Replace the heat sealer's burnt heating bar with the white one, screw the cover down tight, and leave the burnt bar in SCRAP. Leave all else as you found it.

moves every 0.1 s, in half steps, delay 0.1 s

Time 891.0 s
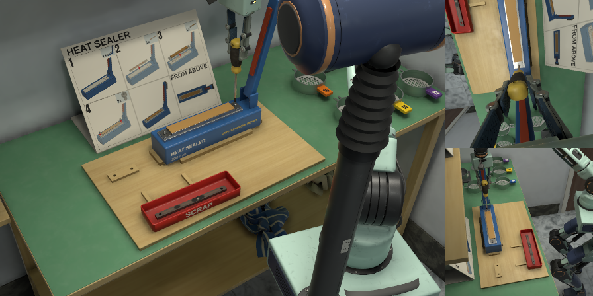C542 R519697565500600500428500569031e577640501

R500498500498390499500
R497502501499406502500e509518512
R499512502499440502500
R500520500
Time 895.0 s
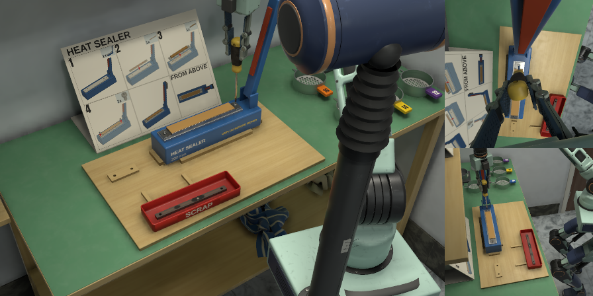C542 R517697565500600500586500449031e567631492

R503500499500382500500
R503498499500382500500
R501500498498382499500
R503500499498382499500e520516516
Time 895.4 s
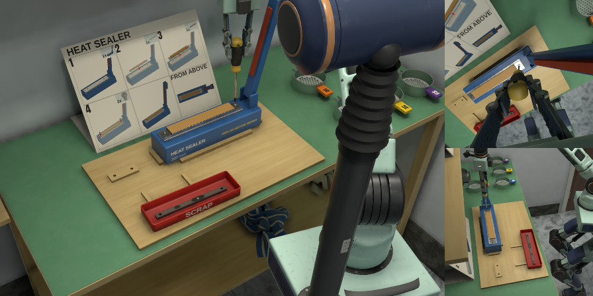C542 R518697564500600500593500536031e571632494

R502500501499382502500
R504500501497380501500
R502500501500382500500
R499500502500382500500e514518514
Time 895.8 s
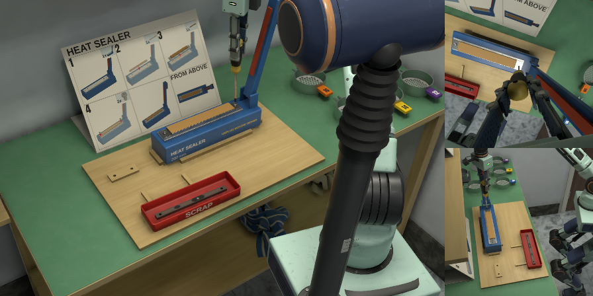C542 R519697565500600499530501595031e574636497

R502500501500382500500
R501500503500382500500
R501500503500380500500
R499500502500380500500e509524516
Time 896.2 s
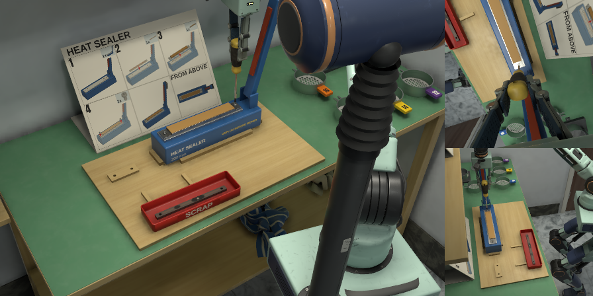C542 R519697565500600500445500583031e577639500

R499500504500382500500
R499500502498390499500
R497502501498404499500
R498512499500440500500
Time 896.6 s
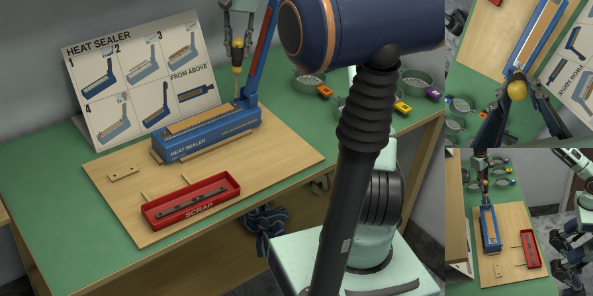C542 R519697566500600500403500523031e578643503

R498520499
R500514500
hold
hold
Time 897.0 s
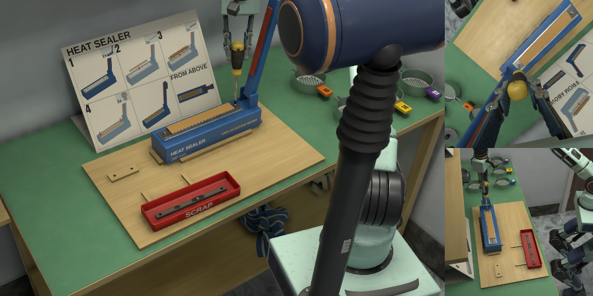C542 R518699565500600501400500496031e579644504

R502508501500542500500
R503508499500584500500e501494496
R501508498500606500500
R501508498500618500500
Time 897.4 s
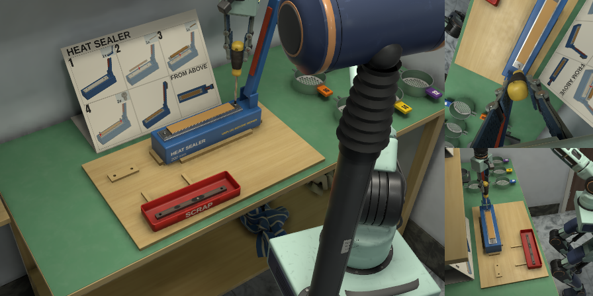C542 R519699565500600501403500526031e579643503

R501508498500620500500
R498508499498618499500e491486490
R498508499500622500500e490488492
R497508497500620500500e489484490
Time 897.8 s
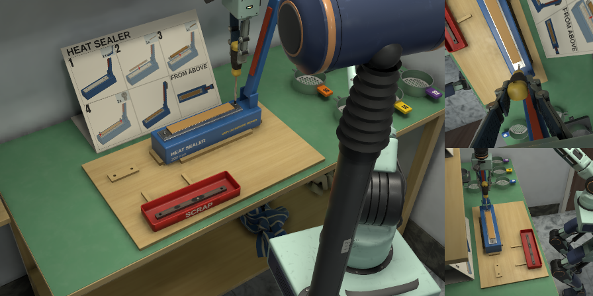C542 R519699565500600500469500595031e578639500

R497508497500620500500e488482487
R496508499500622500500e488484487
R496508501500622500500e485486488
R496508501500622500500e485486488
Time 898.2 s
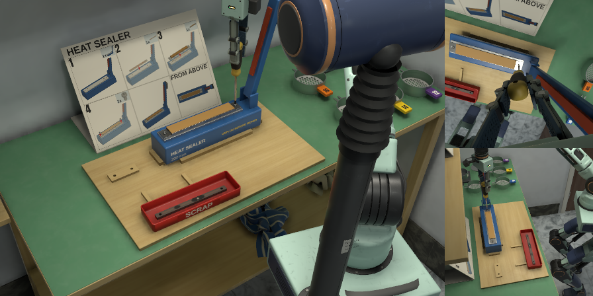C542 R519699564500600500545500590031e575636497

R496508501500620500500e485486488
R497508501500620500500e483488488
R497508503500620500500e483488488
R497508503501622498500e482490490
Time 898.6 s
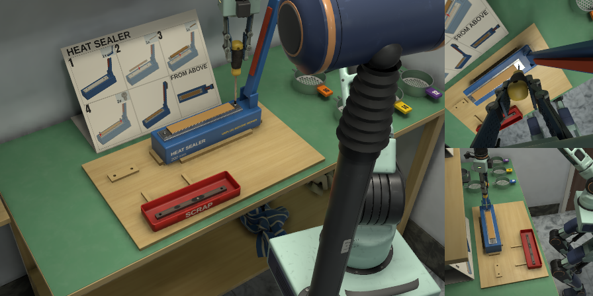C542 R518699564500600500598500521031e571633495

R497508503501620498500e482490490
R499508504503620499500e483490488
R501508503503620499500
R501508504501618498500
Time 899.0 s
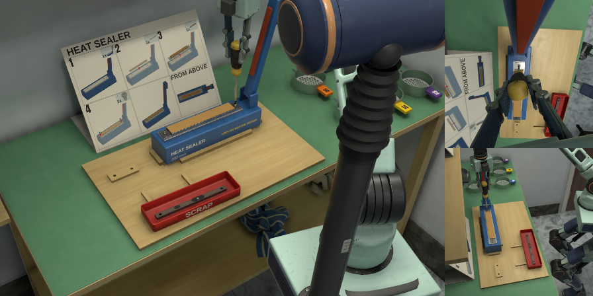C542 R518699565500600500577500436031e567631493

R501508504501612498500
R501506503501598498500
R502496501501560498500
R500486500501516498500
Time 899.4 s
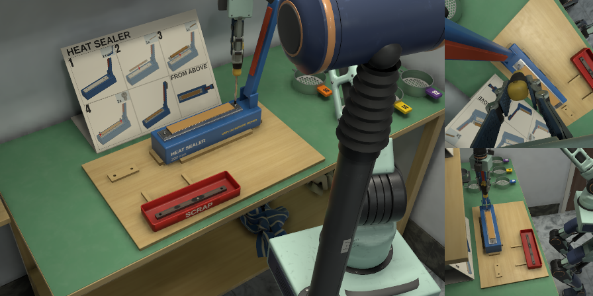C542 R518699565499600500501500400031e563629491

R500484500501464498500e507502505
R499492497500420500500e516506510
R501500498499396502500
R499500497499388502500
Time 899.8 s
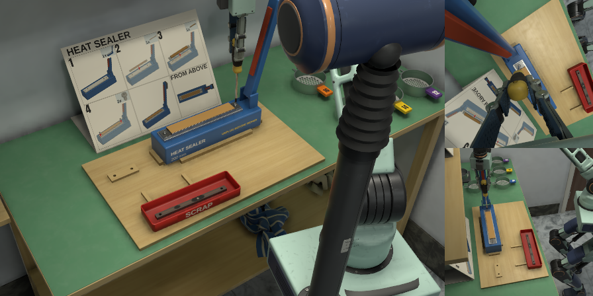C542 R518698565500600500537500407031e564629491

R499498497498382499500
R501500498498382499500
R501500498497382501500e521512512
R503500499499382502500
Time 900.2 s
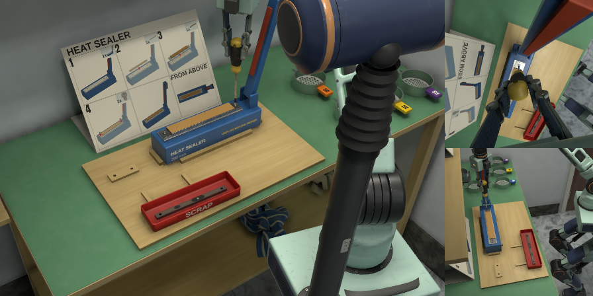C542 R518697565500600500596500471031e567631493

R503500499500382500500
R501500498500382500500e517512512
R503500499498384499500
R504500501497382501500
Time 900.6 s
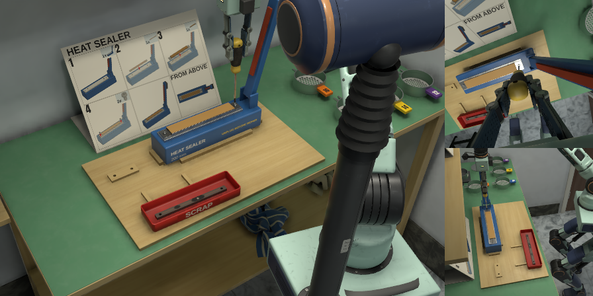C542 R518697564500600500583500556031e572633495

R502500501499382502500
R502500501500382500500e517516512
R502500501500382500500
R501500503500382500500
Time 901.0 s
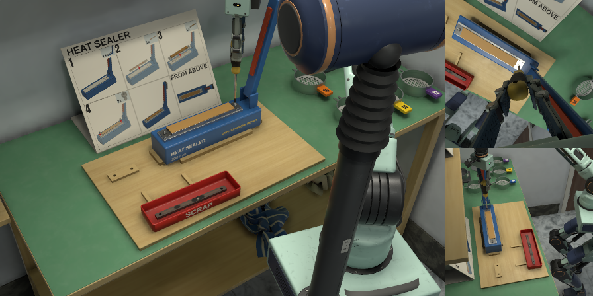C542 R519697565500600500508500600031e575636498

R499500502500382500500e510520514
R499500502500380500500
R501500504498382499500
R499498502499382502500
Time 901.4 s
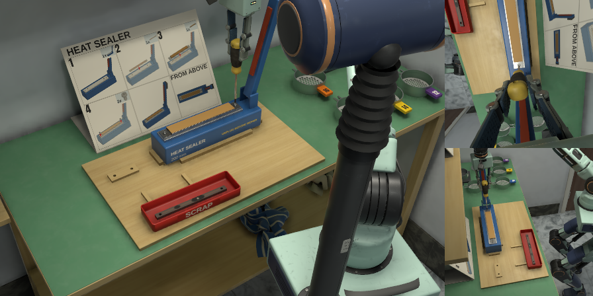C542 R519697565500600500427500569031e577640501

R497500501499390502500e508518513
R499502502500404500500
R499512502500444500500
R498520499500480500500
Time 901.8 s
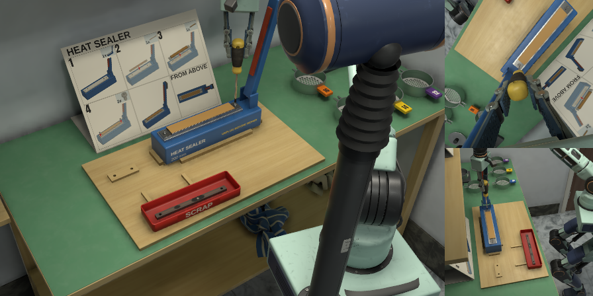C542 R519698566500600500400500500031e578644503

R501516498
hold
hold
R499508502498500499500
